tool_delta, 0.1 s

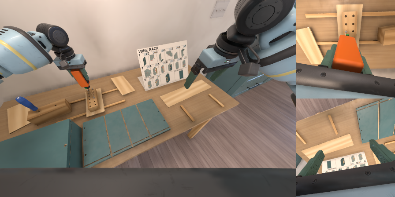R 197 238 285, -6 98 16, -94 -1 -35, 110. L -361 340 432, -1 100 3, -98 0 -17, 42. Base. Head 0 50. Camera 565, 0 77 64, 100 0 0

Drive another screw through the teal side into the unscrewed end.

R499500500 L500500505500500500490 B500500500
